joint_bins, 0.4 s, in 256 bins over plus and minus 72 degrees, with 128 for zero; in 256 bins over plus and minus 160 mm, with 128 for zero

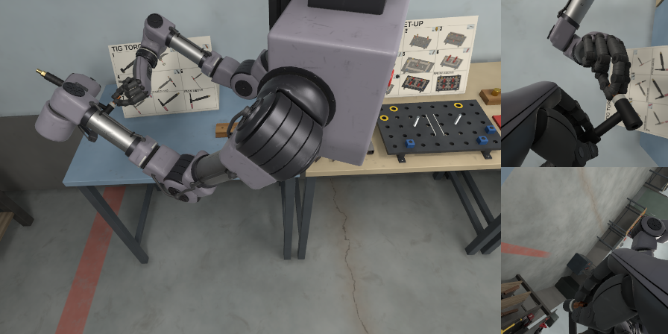R joints 39 -4 81 67 -100 -161, 627 -12 1203, 59 78 -20, -79 51 -34, 7, tips 15 34 125, 21 57 126, 5 55 127, -11 40 66, -27 38 59. L joints 38 -7 89 53 -77 -93, 683 41 1241, 71 -37 -60, 16 91 -37, 14, tips 15 -30 124, 22 -60 125, 5 -60 125, -12 -59 122, -30 -55 109. Torso joints 642. Base. Camera -70 531 1803, 29 -56 -78, -92 -38 -7

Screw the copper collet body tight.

128 128 128 129 128 131 0 129 139 124 128 126 127 128 125 126 128 128 126 128 128 126 128 128 128 128 128 128 0 129 128 128 128 128 128 128 128 128 128 128 128 128 128 128 128 128 128 128
